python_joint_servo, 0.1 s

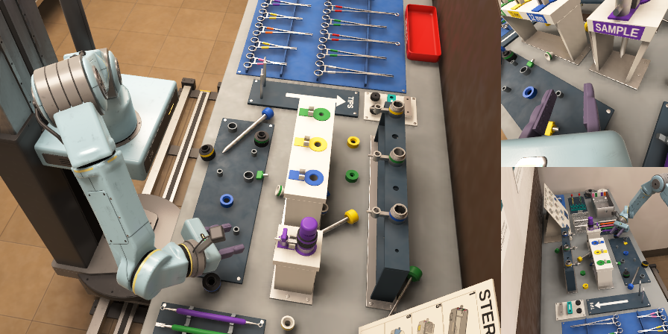R joints 65 50 10 97 42 84 12, 482 -345 71, 71 60 -37, 65 -76 0, 44. Torso joints 530. Base. Camera 603 -816 917, -12 62 -77, 98 19 0
arm.servo_j([1.129, 0.864, 0.169, 1.701, 0.727, 1.463, 0.218])
arm.gripper.move(0.044)
torso.move(0.530)
base.move(0.000, 0.000, 0.000)

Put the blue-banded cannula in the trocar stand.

arm.servo_j([1.127, 0.865, 0.169, 1.701, 0.730, 1.460, 0.219])
base.move(0.000, -0.046, -0.002)
